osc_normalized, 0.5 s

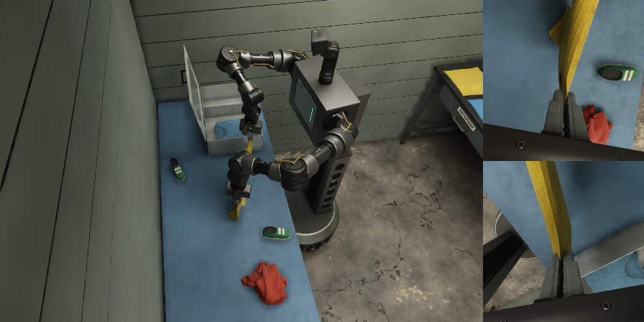R 388 -60 296, 0 0 -100, 89 -46 0, 4. L 566 287 295, 0 0 -100, -89 46 0, 4. Base. Camera 830 1129 1772, -19 -57 -80, -95 31 0

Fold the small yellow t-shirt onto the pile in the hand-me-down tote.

[-0.241, 0.142, 0.294, 0.001, 0.000, -0.164, 0.99, -0.018, 0.008, 0.292, -0.005, 0.011, -0.163, 1.00, 0.000, 0.000, 0.000]
